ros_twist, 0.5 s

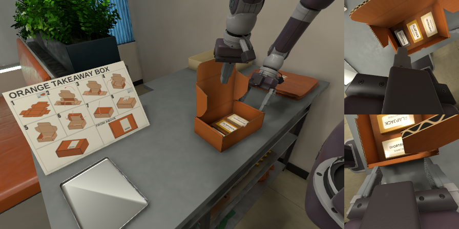R 478 -207 78, 0 50 -87, 100 -4 -2, 93. L 471 -12 252, 25 -7 -96, -59 -80 -10, 0. Base. Camera 90 427 498, 71 -43 -56, -55 -83 -7

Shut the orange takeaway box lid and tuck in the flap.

right_twist: {linear: {x: 0.000, y: 0.000, z: 0.000}, angular: {x: 0.00, y: 0.00, z: 0.00}}
right_gripper: {position: 0.094}
left_twist: {linear: {x: 0.030, y: -0.049, z: 0.027}, angular: {x: 0.37, y: -0.29, z: -0.44}}
left_gripper: {position: 0.089}
cmd_vel: {linear: {x: 0.000, y: 0.000}, angular: {z: 0.000}}
